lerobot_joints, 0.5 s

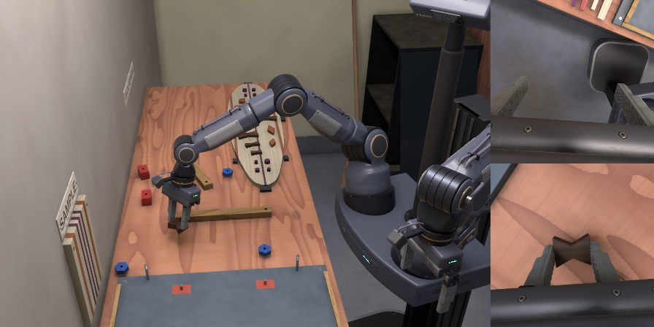R joints -17 54 -33 64 17 54 -41, 655 -199 80, 21 12 -97, 49 -87 0, 43. L joints 23 -8 -1 90 -18 90 -26, 299 434 308, 0 0 -100, 0 -100 0, 110. Torso joints 532. Base. Camera 852 1043 1080, -26 -80 -54, -95 32 -2
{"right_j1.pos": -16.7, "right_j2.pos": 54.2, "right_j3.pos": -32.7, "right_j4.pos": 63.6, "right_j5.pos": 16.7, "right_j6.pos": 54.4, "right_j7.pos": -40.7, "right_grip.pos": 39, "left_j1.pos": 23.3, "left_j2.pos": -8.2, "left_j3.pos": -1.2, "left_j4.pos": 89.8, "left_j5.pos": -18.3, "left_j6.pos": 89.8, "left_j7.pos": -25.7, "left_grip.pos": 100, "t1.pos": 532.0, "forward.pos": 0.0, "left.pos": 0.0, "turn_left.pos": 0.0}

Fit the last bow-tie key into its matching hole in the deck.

{"right_j1.pos": -16.9, "right_j2.pos": 44.2, "right_j3.pos": -42.0, "right_j4.pos": 81.0, "right_j5.pos": 18.4, "right_j6.pos": 45.4, "right_j7.pos": -31.8, "right_grip.pos": 29, "left_j1.pos": 23.3, "left_j2.pos": -8.1, "left_j3.pos": -1.1, "left_j4.pos": 89.9, "left_j5.pos": -18.3, "left_j6.pos": 89.7, "left_j7.pos": -25.7, "left_grip.pos": 100, "t1.pos": 532.3, "forward.pos": 0.0, "left.pos": -0.1, "turn_left.pos": 0.0}
